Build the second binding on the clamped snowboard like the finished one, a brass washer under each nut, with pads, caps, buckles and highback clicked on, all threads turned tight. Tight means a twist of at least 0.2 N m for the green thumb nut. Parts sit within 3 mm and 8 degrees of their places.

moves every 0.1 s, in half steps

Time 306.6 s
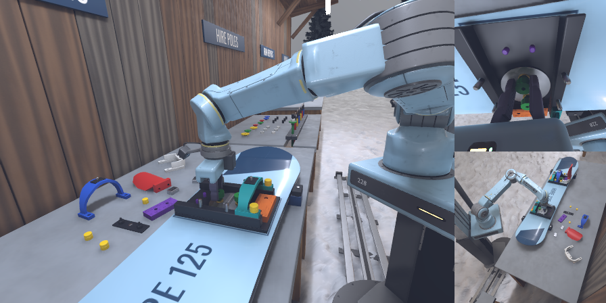C517 R490566375498600502527499596022e559497333

hold
hold
R523500484498514497500
R525500483498530497500
R524500482497536495500
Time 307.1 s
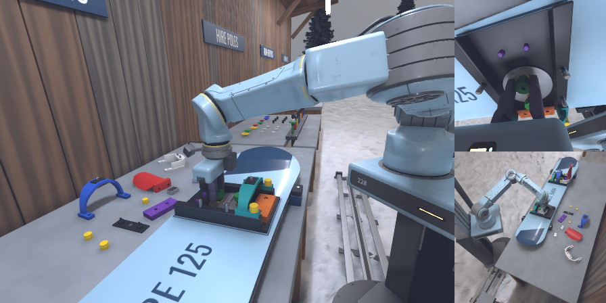C517 R490566375498600502542499591022e559499331

R524500482497536495500
R524500482495536496500
R523500480495536496500
R521498481498536497500
R521498481498536497500
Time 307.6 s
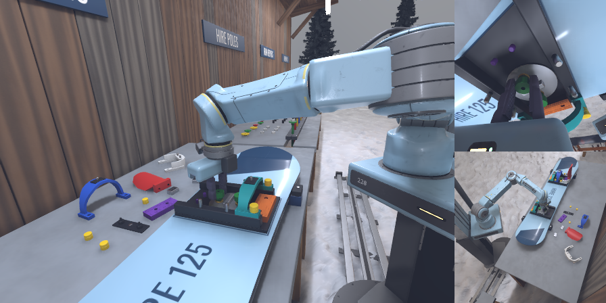C517 R492566375498600502571499571022e560504329

R520498482496522498500
hold
hold
R517498481495498496510
R517498481495498496509
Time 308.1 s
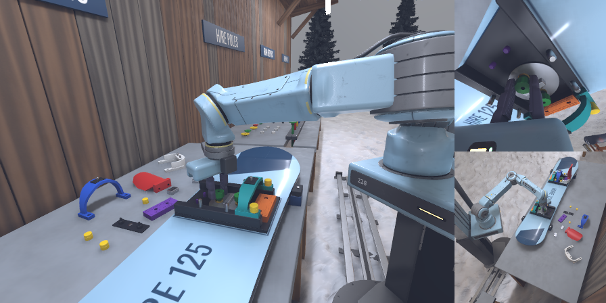C517 R493566374499600502578500562026e560505328

hold
R500502500
R498500504500498500500
R494500510500494500500
R490500519500484500500
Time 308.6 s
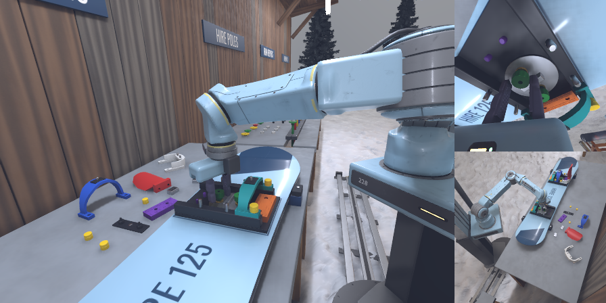C517 R494566373500600501576499565032e561504328

R489500518500454500500
R490500510500422500500
R487500505499402498500
R486500503501392497500e489456529
R487498501502386499500e491458528
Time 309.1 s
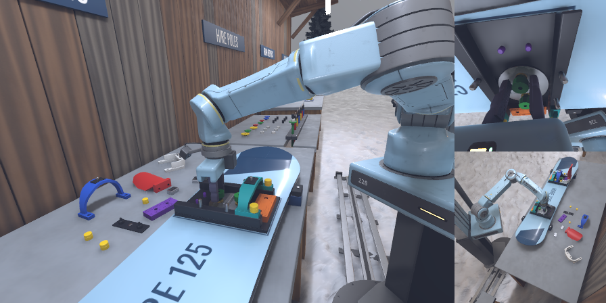C517 R490566376501600501515499599032e557494335

R485498497500386500500e492456530
R486498496499388498500
R487500494499390498500
R489500488500386500500
R491500489500396500500
